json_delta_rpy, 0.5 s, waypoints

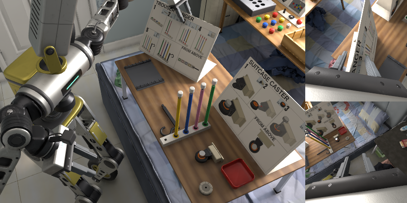R 376 -278 760, 57 30 -77, 48 -88 1, 38. L 266 751 549, 50 -7 -86, -28 -96 -9, 54. Base. Camera 681 -559 1455, -27 59 -76, 91 42 0

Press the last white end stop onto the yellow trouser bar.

{"right": {"position": {"x": -1.0, "y": 0.5, "z": -0.1}}, "left": {"position": {"x": 0.0, "y": 0.0, "z": -2.0}, "rotation": {"roll": 0.0, "pitch": -0.1, "yaw": -0.1}, "grip": 0.13}}
